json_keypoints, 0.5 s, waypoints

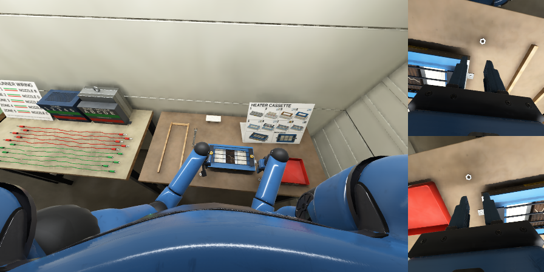R 328 -366 97, 0 0 -100, 16 99 0, 29. L 385 -17 97, 1 0 -100, 16 99 0, 34. Base. Camera 97 -4 897, 53 -4 -85, -7 -100 0
{"right": {"points": [327.6, -365.3, 217.3, 323.9, -390.0, 97.4, 332.0, -341.5, 97.2]}, "left": {"points": [384.0, -16.0, 217.4, 389.3, 10.2, 97.3, 380.4, -43.3, 97.4]}, "base": [0.0, 0.0, 0.000]}

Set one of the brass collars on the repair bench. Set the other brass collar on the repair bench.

{"right": {"points": [420.9, -341.8, 232.7, 416.4, -368.3, 112.7, 425.3, -314.9, 112.8]}, "left": {"points": [464.6, -71.0, 233.0, 468.7, -44.4, 113.0, 460.6, -98.0, 113.0]}, "base": [0.2, 0.0, 0.001]}
